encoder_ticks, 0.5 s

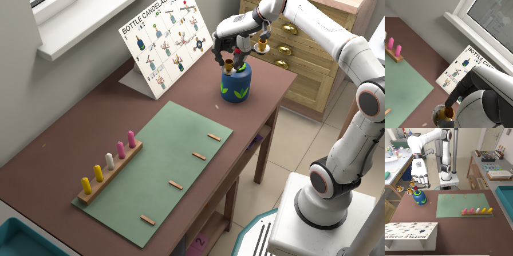R joints 42 -12 105 8 72 -69, 474 -228 1027, 0 1 -100, 100 0 0, 15, tips 21 41 176, 22 92 178, 9 63 98, -14 59 88, -31 57 80. Torso joints 321. Camera 188 834 1934, 24 -62 -75, -93 -37 1
2524,1908,3238,2134,2868,1260,15,21,41,176,22,92,178,9,63,98,-14,59,88,-31,57,80,321

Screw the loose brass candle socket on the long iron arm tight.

2523,1908,3237,2133,2868,1261,0,4,54,175,39,80,177,9,63,98,-14,59,88,-30,57,79,321
